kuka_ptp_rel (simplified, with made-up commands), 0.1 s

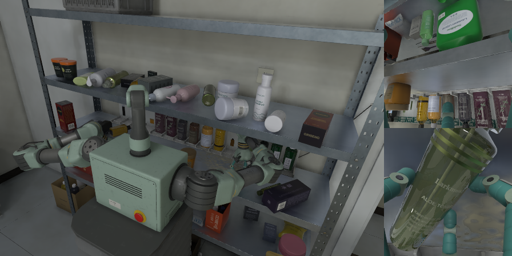R joints 78 31 -73 77 126 -135 39, 567 -240 1010, -8 -13 -99, 58 80 -15, 64, tips 0 -50 147, 29 20 146, -28 20 146. L joints -47 66 51 139 103 -84 -34, 326 395 1026, 46 -25 -85, 2 96 -27, 142, tips 0 82 147, 71 -41 147, -71 -41 147. Torso joints 449. Base. Camera -490 -422 1766, 81 38 -44, 45 -89 5

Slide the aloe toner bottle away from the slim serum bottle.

R: PTP_REL {A1 0.02, A2 -0.18, A3 -0.02, A4 -0.22, A5 -0.07, A6 0.04, A7 -0.07}
R: GRIP(48.6)
R: SET_thumb({thumb_x 0.0, thumb_y 3.9, thumb_z -1.0})
R: SET_index({index_x -5.1, index_y -2.8, index_z -1.3})
R: SET_middle({middle_x 5.7, middle_y -2.9, middle_z -1.7})
